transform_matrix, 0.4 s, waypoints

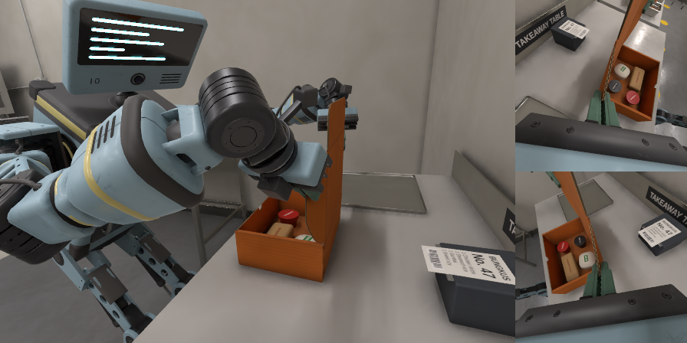R 694 -162 212, 18 71 -68, 97 -25 0, 3. L 687 202 205, 20 -72 -67, -96 -28 1, 3. Base. Camera 794 -556 376, -42 86 -30, 91 41 -8
right matrix: 0.172 0.968 0.184 0.694 0.656 -0.252 0.711 -0.162 0.735 -0.002 -0.679 0.212; gripper: 0.003
left matrix: 0.194 -0.960 0.203 0.687 -0.639 -0.281 -0.716 0.202 0.744 0.008 -0.668 0.205; gripper: 0.003
base: 0.000 0.000 0.000

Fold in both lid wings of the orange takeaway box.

right matrix: 0.349 0.848 0.398 0.670 0.568 -0.530 0.630 -0.151 0.746 0.006 -0.666 0.208; gripper: 0.000
left matrix: 0.370 -0.829 0.418 0.664 -0.545 -0.559 -0.626 0.189 0.753 0.004 -0.658 0.202; gripper: 0.000
